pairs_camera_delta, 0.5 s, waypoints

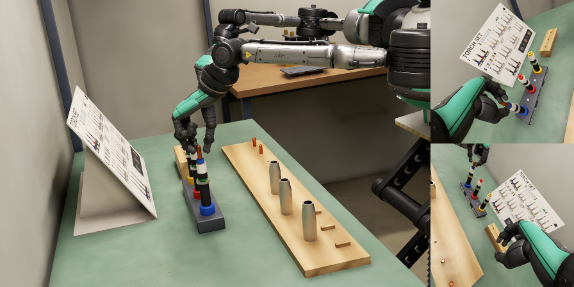R 4 -141 1448, 12 94 32, -74 30 -60, 17, tips 15 31 124, 24 63 126, 6 63 125, -10 40 66, -21 39 59. L -32 6 1080, 13 94 31, 90 2 -44, 13, tips 15 -33 125, 24 -61 125, 6 -61 126, -10 -41 66, -22 -39 60. Base. Camera 519, -12 -94 -32

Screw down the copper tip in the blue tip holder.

R: position x=+0 y=+0 z=-1 grip=-1 thumb thumb_x=+0 thumb_y=+0 thumb_z=+0 index index_x=+0 index_y=+1 index_z=+0 middle middle_x=+0 middle_y=+0 middle_z=+0 ring ring_x=+0 ring_y=+0 ring_z=-1 little little_x=+1 little_y=+0 little_z=+0 | L: position x=+0 y=-1 z=+1 rotation rx=-7.6 ry=-55.4 rz=-18.5 thumb thumb_x=+0 thumb_y=+0 thumb_z=+0 index index_x=+0 index_y=+0 index_z=+0 middle middle_x=+0 middle_y=+0 middle_z=+0 ring ring_x=+0 ring_y=+0 ring_z=+0 little little_x=+1 little_y=+0 little_z=-1 | base forward=+0 left=+0 turn_left=+0.0
